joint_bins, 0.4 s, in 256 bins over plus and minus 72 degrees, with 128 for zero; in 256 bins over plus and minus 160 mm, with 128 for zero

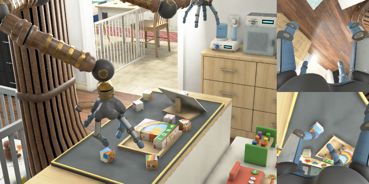R joints 77 91 -121 105 85 -56 -44, 555 -510 92, 3 6 -100, 29 96 7, 47, tips 0 -34 178, 146 0 157, 0 34 179, -146 0 158. L joints 14 65 60 81 -58 -112 9, 574 754 290, 0 0 -100, 0 -100 0, 195, tips 0 110 179, 110 0 179, 0 -110 179, -110 0 179. Torso joints 465. Base. Camera 1180 -1656 801, -38 85 -37, 92 39 -4

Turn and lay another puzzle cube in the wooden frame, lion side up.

128 128 126 125 126 127 129 61 128 128 128 128 128 128 128 128 128 128 128 128 128 128 128 128 128 128 128 255 128 128 128 128 128 128 128 128 128 128 128 128 130 128 128 128
